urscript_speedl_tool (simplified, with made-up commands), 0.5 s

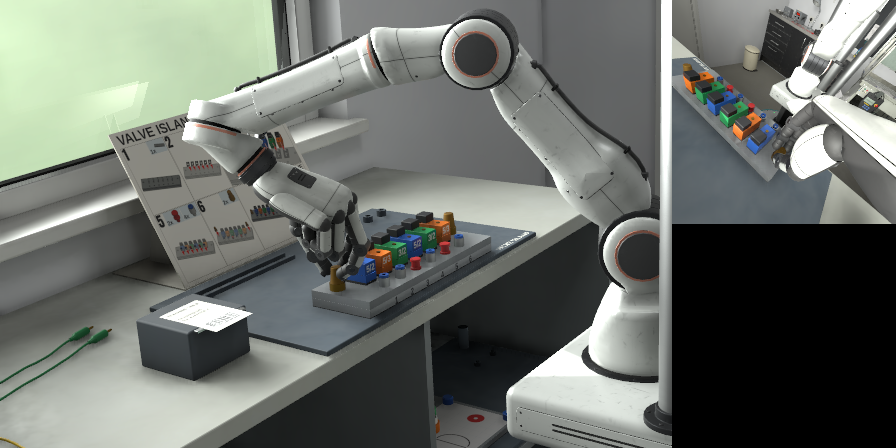R -45 576 1670, 12 97 19, 94 -5 -34, 6, tips 21 50 176, 34 74 177, 9 81 177, -14 61 80, -31 59 72. Base. Camera 656, -2 29 96, 100 8 0

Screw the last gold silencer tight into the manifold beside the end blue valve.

speedl(in_tool([0.001, 0.002, 0.001, -0.05, -0.28, 1.15]), a=5)
rq_move(255)
set_thumb([0.000, 0.000, 0.000])
set_index([0.000, 0.000, 0.000])
set_middle([0.000, 0.000, 0.000])
set_ring([0.000, 0.000, 0.000])
set_little([0.000, 0.000, 0.000])
set_base([0.000, 0.000, 0.000])
